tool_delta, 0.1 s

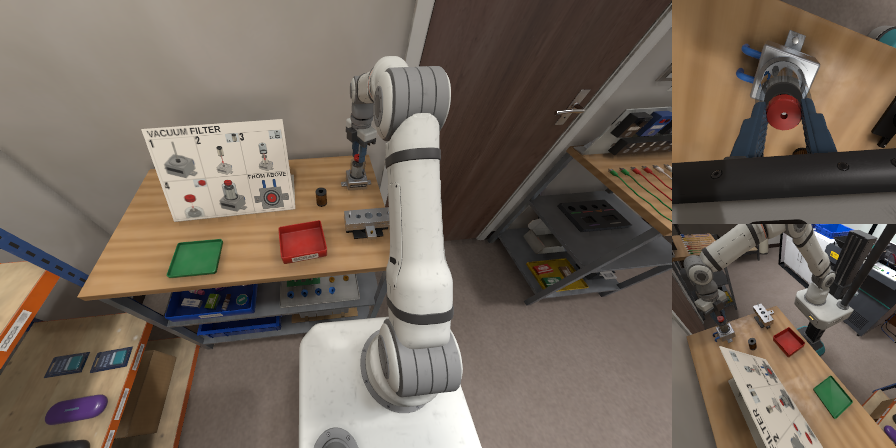R 81 525 712, 1 100 0, 51 -1 -86, 30. Camera 657, 0 79 61, 100 0 0

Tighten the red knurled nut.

R500500500500500500490
